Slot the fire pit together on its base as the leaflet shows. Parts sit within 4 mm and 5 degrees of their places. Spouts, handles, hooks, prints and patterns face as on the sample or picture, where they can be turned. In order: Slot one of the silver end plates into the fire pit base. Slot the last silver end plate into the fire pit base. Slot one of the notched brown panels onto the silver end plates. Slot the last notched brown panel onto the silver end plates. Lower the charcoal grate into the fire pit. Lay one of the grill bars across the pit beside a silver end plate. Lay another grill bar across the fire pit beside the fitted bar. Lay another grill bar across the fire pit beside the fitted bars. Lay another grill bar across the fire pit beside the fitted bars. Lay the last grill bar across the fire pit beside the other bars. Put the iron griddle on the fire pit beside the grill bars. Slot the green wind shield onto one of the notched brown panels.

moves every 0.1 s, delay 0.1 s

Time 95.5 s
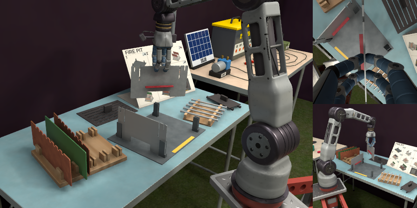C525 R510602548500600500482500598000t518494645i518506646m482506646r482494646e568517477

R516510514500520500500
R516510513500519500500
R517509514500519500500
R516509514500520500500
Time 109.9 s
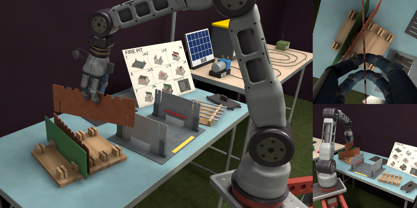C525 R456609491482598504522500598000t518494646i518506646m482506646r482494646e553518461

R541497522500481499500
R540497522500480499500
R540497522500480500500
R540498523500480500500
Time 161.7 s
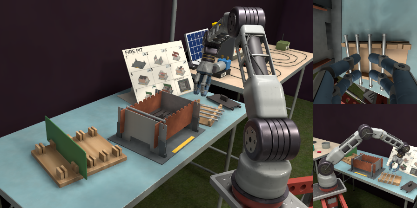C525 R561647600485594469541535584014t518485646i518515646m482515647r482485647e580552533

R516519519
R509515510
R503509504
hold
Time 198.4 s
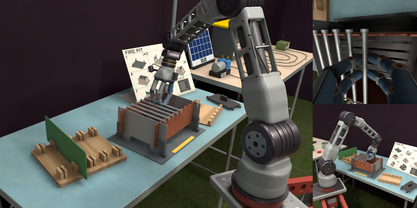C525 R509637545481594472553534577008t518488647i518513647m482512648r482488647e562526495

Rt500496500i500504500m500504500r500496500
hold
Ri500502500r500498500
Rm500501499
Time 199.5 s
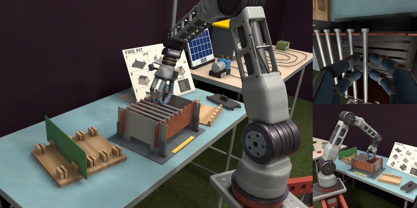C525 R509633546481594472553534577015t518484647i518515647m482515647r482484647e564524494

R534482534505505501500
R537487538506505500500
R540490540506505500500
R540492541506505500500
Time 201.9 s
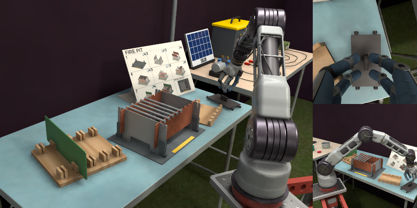C525 R596651629483596521579501562015t518484647i518515647m482516647r482484647e598550531

R500500500
hold
hold
R500506500t500497500i500503500m500503500r500497500
R500513500500501500500t500496500i500505500m500504500r500496500
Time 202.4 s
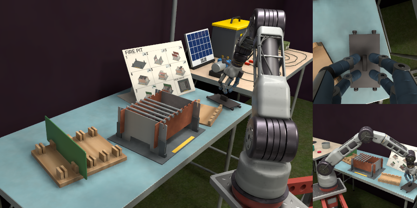C525 R596652629483596522579500562016t518484647i518516647m482516647r482484647e598550531

R500520500m500504500
R500522500
R500521499
R500516499
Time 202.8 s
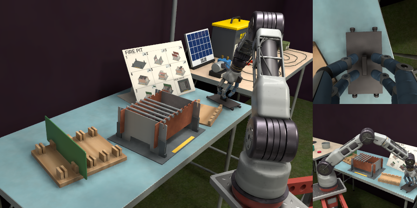C525 R596660629483596521579500561023t518480647i518520647m482520647r482481647e598553534

R500509500
hold
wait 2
Rt500505500i500496500m500496500r500505500
Rt500506500i500495500m500495500r500506500
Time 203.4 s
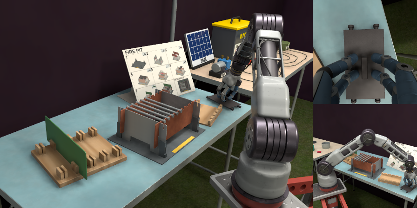C525 R596662629483596522579500561023t518481647i518520647m482520647r482481647e598554535

Rt500506500i500495500m500495500r500506500
Rt500506500i500495500m500495500r500506500
Rt500506500i500495500m500495500r500506500
Rt500501499i500495500m500495500r500501499
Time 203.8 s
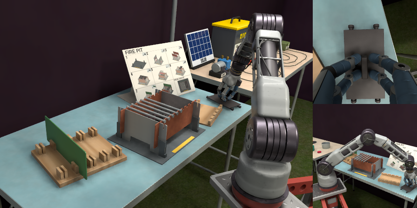C525 R596662629483596521579500561010t518487648i518514647m482514647r482487648e598554534

Rt500502499i500499500m500499500r500503499
Rt500515493i500483492m500483492r500519491
Rt500526486i500469481m500469481r500535479
Rt500533480i500460471m500460471r500543469
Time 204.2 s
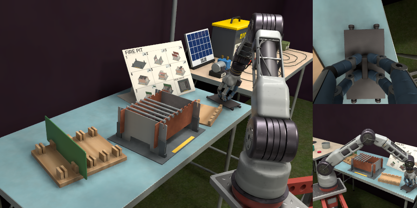C525 R596662629483596521579500561006t518489647i518511646m482511646r482489647e598554535

Rm500460472r500542470
Rt500531481
Rr500541471
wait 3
R500494500
R499487499
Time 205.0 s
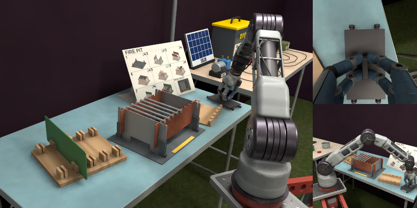C525 R596662629483596521579500561005t518490646i518511646m482511646r482490646e598554535

R498474498
R495463495501499500500
R489454487
R482455479500498500500
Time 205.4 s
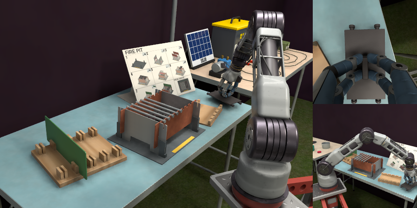C525 R594653628483596522579500561005t518490646i518511646m482511646r482490646e597547529

R476459473500497500500
R471467469500496500500
R468471465500496500500
R466475463500496500500
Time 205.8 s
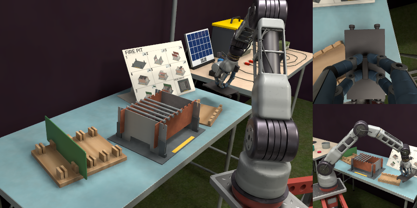C525 R584639617482596522576500565005t518490646i518511646m482511646r482490646e591535517

R466477462499496500500
R465478462499496500500
R465479461500496501500
R464480461500496501500
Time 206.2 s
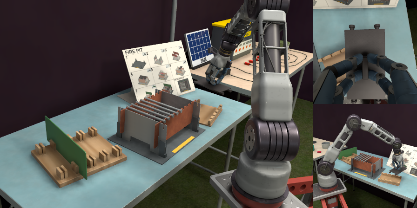C525 R569630602481596520573500569005t518490646i518511646m482511646r482490646e586526504

R464481461500495500500
R464483461500495500500
R464484460499496500500
R464486460499496500500
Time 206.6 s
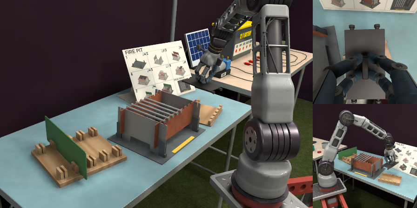C525 R554624587480596520568500573005t518490646i518511646m482511646r482490646e581520490

R463487460500495500500
R464489460500495501500
R464490461500496501500
R465492462499496501500
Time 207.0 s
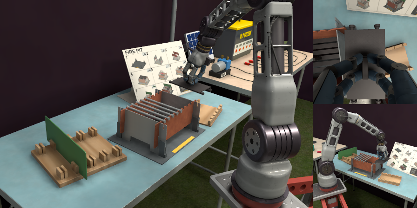C525 R539621571478596518563500577005t518490646i518511646m482511646r482490646e579516479

R468494464499496500500
R471497468500496500500
R476502473500497500500
R480507479500498501500
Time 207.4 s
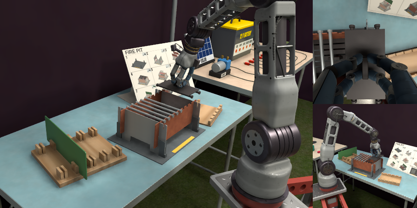C525 R525620557478596517559500580005t518490646i518511646m482511646r482490646e577514473

R489510487
R496509495
R500505499
hold
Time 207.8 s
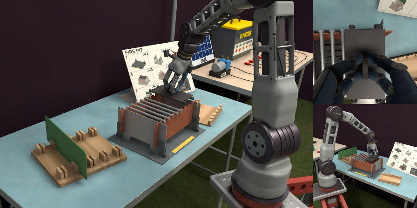C525 R521625553477596517559500581005t518490646i518511646m482511646r482490646e576515473

hold
hold
R501500500500499500500
R501503500
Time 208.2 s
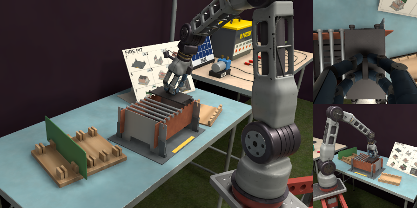C525 R521625553477596516558500581005t518490646i518511646m482511646r482490646e576515473

R501506500499499500500
R500506500
R500506500
R500504499
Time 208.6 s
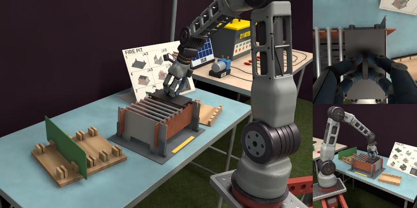C525 R521629553477596515558501582005t518490646i518511646m482511646r482490646e575516476

R501501499
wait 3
R500498500
R500499500
hold
hold
R500497500
hold
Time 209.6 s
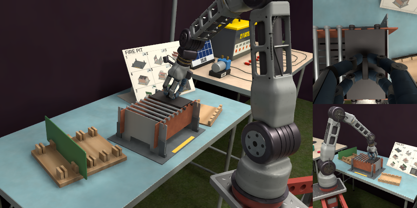C525 R521630553477596515557501582005t518490646i518511646m482511646r482490646e574516476

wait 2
R501500500t500519490i500473485m500473485r500527485
R501501500t500503498i500495498m500495498r500505498
Rt500499500i500501500m500501500r500500501
Rr500500499
R500502500r500500499
Rt500500499i500500499m500500499
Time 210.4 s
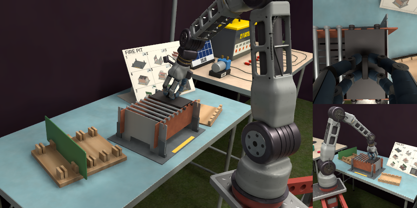C525 R521630553477596515558501582009t518488647i518513646m482513646r482488647e574516476

Rt500497500i500503500m500504500r500497500
Rt500492499i500509500m500509500r500492500
Rt500492500r500491500
Rt500496500i500504500m500504500
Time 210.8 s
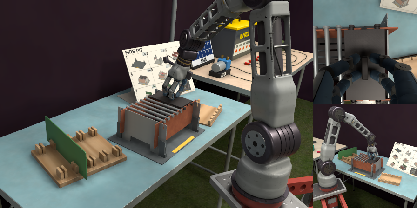C525 R521631553477596515557501582023t518481646i518520646m482520646r482482646e574516476

hold
hold
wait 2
R500492500
R500482499m500500501
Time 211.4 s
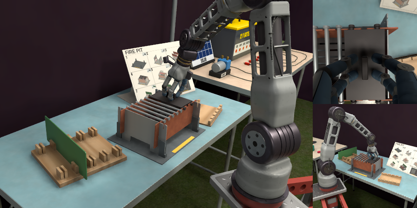C525 R521630553477596515558501582024t518480646i518520646m482521646r482478646e574516476

R498468498r500501500
R494460494m500499500
R483460486501501501500m500499500r500502500
R472468477501502501500
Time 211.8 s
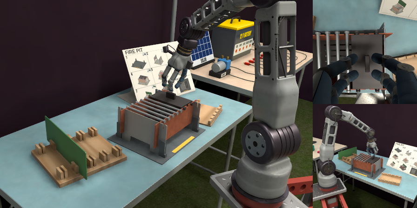C525 R518615551476596516558501582024t518480646i518520646m482520647r482479646e578514469

R462481469500503501500
R458491465500503501500
R455499462501503501500
R454503462501503501500
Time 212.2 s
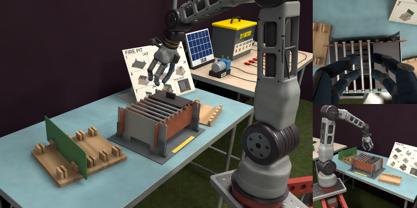C525 R501610538476595518561500579024t518480646i518520646m482520647r482480646e576513463

R454505462500504501500
R454505462500504502500
R455505461501503502500
R454505461501503502500
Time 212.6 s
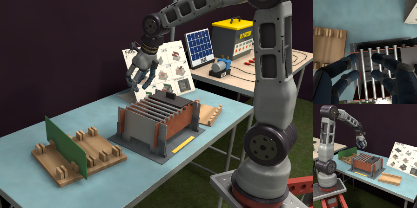C525 R482612523476595521565500576024t518480646i518520646m482520647r482480646e570514463

R454504462500503501500
R454505462500503501500
R455505462501503501500
R455504462501504502500
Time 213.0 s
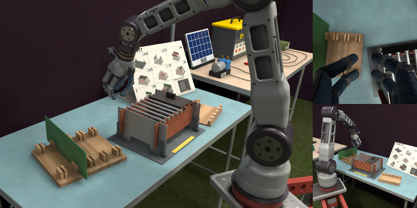C525 R463614508476594523569499573024t518480646i518520646m482520647r482480646e559516462

R454505462500504502500
R455505462500503501500
R456505463501503501500
R457505464501503501500
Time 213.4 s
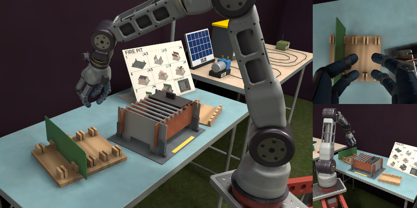C525 R445616493476594526572499569024t518480646i518520646m482520647r482480646e545521459

R459506466501503501500
R464507470501502501500
R475508478500502501500
R486510488
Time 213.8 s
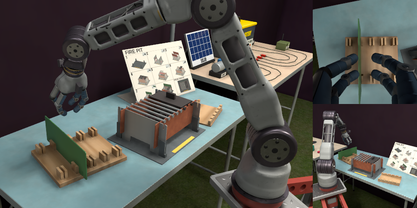C525 R430619482477593528575499566024t518480646i518520646m482520647r482480646e533528456

R494507496
R498503499
hold
hold
hold
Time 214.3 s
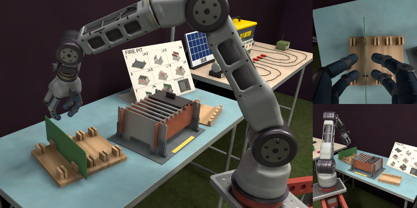C525 R428621481476593528575499566024t518480646i518520646m482520647r482480646e531529455

R500505500t500501500m500499500r500501500
R500511500i500499500m500497499r500502500
R500522500t500506498i500492498m500491497r500508498
R500530500t500501500i500498500m500499500r500500501
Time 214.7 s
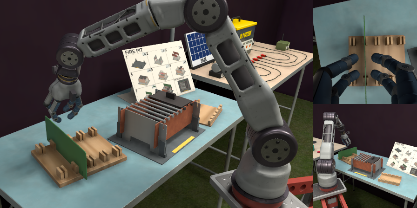C525 R428625481476593528575499566020t518482646i518518646m482516646r482483646e530530455

R500537500i500500501m500502501r500498501
R500536500r500497501
R501531500500500501500
R500523500
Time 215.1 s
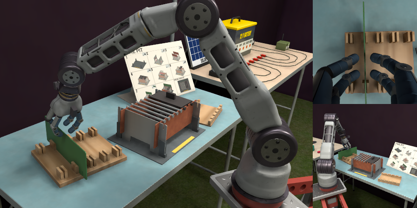C525 R428639481476593528575500566020t518482646i518518647m482518646r482482647e525533456

R500517500
R500513500
R500507500
hold
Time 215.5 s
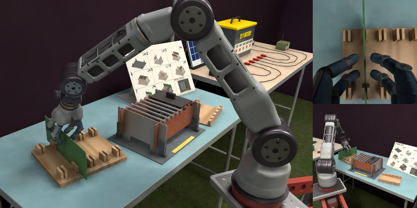C525 R429644481476593528575500566020t518482646i518518647m482518646r482482647e523535456

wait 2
Rt500503500i500496500m500497500r500504500
Rt500505500i500495500m500495500r500505500
Ri500495500r500505500
Rt500505500i500495500m500495500r500505500
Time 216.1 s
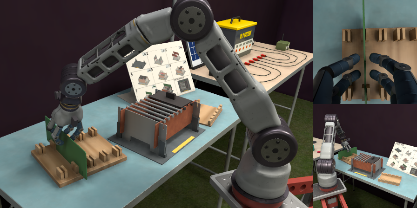C525 R428644481476593528575500566013t518486646i518515647m482515646r482485647e523535456

Rt500504500i500495500m500495500r500505500
Rt500504500i500495500m500495500r500505500
Rt500504500i500495500m500495500r500506500
Rt500504500i500495500m500495500r500506500
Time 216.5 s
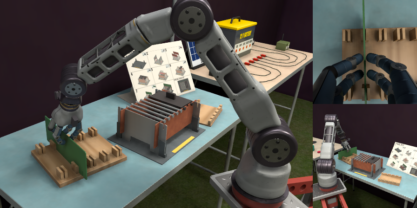C525 R428644481476593528575500566002t518491646i518509647m482509647r482491647e523535456

Rt500502500i500499500m500499500r500501500
Rt500510495i500483491m500484492r500517491
Rt500521487i500468479m500469480r500531479
Rt500528480i500459468m500460469r500541468
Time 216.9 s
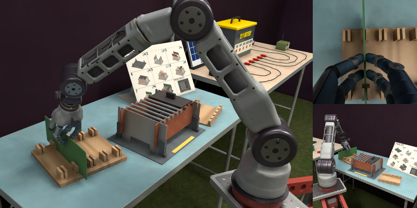C525 R428645481476593528575500566000t518494646i518507646m482507646r482494646e523535456

Rt500527482i500460470r500539470
R500498500m500461471
R500493500
R500486500
R500471500
